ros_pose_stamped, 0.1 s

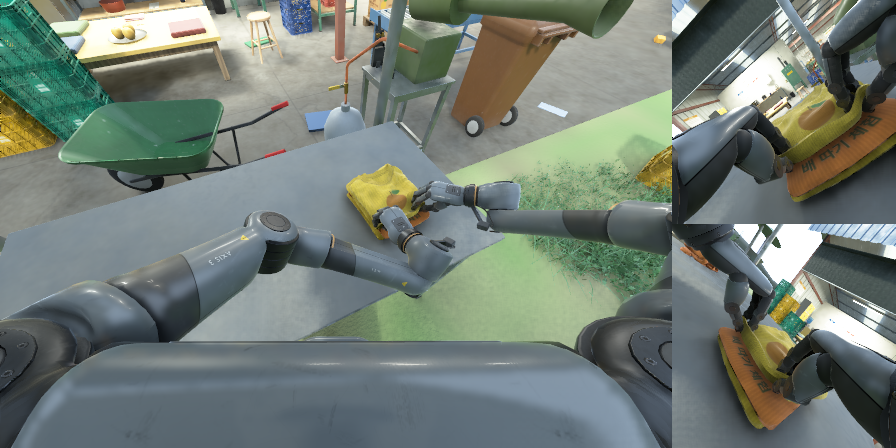R 550 -267 62, 18 42 -89, 34 82 46, 3, tips 18 37 124, 24 56 125, 6 55 125, -13 49 121. L 489 -152 64, 42 19 -89, -81 -36 -46, 3, tips 13 -34 123, 24 -53 126, 6 -55 127, -13 -50 122. Base. Head 0 58. Camera 118 1 650, 53 0 -85, 0 -100 0
right_pose: {position: {x: 0.5503, y: -0.2669, z: 0.0619}, orientation: {x: 0.192, y: 0.953, z: 0.229, w: 0.050}}
right_gripper: {position: 0.0026}
right_thumb: {thumb_x: 0.0179, thumb_y: 0.0365, thumb_z: 0.1238}
right_index: {index_x: 0.0243, index_y: 0.0561, index_z: 0.1252}
right_middle: {middle_x: 0.0056, middle_y: 0.0551, middle_z: 0.1255}
right_ring: {ring_x: -0.0127, ring_y: 0.0490, ring_z: 0.1213}
left_pose: {position: {x: 0.4892, y: -0.1518, z: 0.0639}, orientation: {x: -0.816, y: 0.528, z: -0.130, w: 0.198}}
left_gripper: {position: 0.0032}
left_thumb: {thumb_x: 0.0129, thumb_y: -0.0345, thumb_z: 0.1233}
left_index: {index_x: 0.0240, index_y: -0.0530, index_z: 0.1257}
left_middle: {middle_x: 0.0056, middle_y: -0.0554, middle_z: 0.1270}
left_ring: {ring_x: -0.0128, ring_y: -0.0496, ring_z: 0.1220}
base: {forward: 0.0000, left: 0.0000, turn_left: 0.000}
head: {pan: -0.001, tilt: 1.013}

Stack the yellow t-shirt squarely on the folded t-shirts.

right_pose: {position: {x: 0.5484, y: -0.2711, z: 0.0606}, orientation: {x: 0.192, y: 0.954, z: 0.227, w: 0.049}}
right_gripper: {position: 0.0113}
right_thumb: {thumb_x: 0.0169, thumb_y: 0.0245, thumb_z: 0.1238}
right_index: {index_x: 0.0263, index_y: 0.0721, index_z: 0.1252}
right_middle: {middle_x: 0.0056, middle_y: 0.0711, middle_z: 0.1255}
right_ring: {ring_x: -0.0147, ring_y: 0.0700, ring_z: 0.1223}
left_pose: {position: {x: 0.4862, y: -0.1519, z: 0.0617}, orientation: {x: -0.816, y: 0.529, z: -0.127, w: 0.196}}
left_gripper: {position: 0.0124}
left_thumb: {thumb_x: 0.0169, thumb_y: -0.0225, thumb_z: 0.1243}
left_index: {index_x: 0.0260, index_y: -0.0710, index_z: 0.1257}
left_middle: {middle_x: 0.0056, middle_y: -0.0724, middle_z: 0.1250}
left_ring: {ring_x: -0.0148, ring_y: -0.0706, ring_z: 0.1220}
head: {pan: -0.004, tilt: 1.013}
